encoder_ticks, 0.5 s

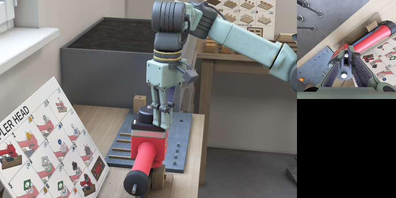R joints 28 110 -78 96 -68 99 -56, 678 200 200, 0 0 -100, 78 62 0, 9. Torso joints 601. Base. Camera 842 1220 628, -11 -93 -34, -99 11 3
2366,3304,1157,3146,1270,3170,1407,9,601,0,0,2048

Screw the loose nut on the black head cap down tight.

2364,3279,1178,3149,1252,3194,1219,15,601,0,0,2048
